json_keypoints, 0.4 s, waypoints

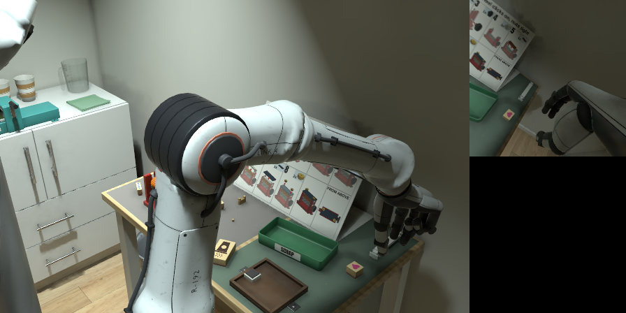R 610 -154 174, 0 1 -100, 97 -26 0, 43, tips 21 34 177, 34 98 178, 9 98 178, -14 57 94, -30 56 84. Base. Camera -275 -334 831, 73 49 -47, 56 -83 0
{"arm": {"points": [610.1, -154.7, 293.7, 579.5, -145.8, 173.9, 640.0, -161.8, 173.6], "thumb": [20.9, 34.4, 176.8], "index": [33.8, 98.2, 177.7], "middle": [9.1, 98.3, 178.1], "ring": [-13.9, 57.2, 93.8], "little": [-30.1, 55.6, 84.3]}, "base": [0.0, 0.0, 0.000]}

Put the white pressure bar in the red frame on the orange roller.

{"arm": {"points": [609.8, -153.1, 294.0, 579.0, -144.7, 174.1, 640.5, -160.5, 174.0], "thumb": [21.1, 34.4, 176.8], "index": [33.8, 98.8, 177.6], "middle": [9.0, 99.0, 177.4], "ring": [-13.9, 57.3, 93.9], "little": [-29.7, 55.6, 83.8]}, "base": [0.9, -62.1, 0.000]}
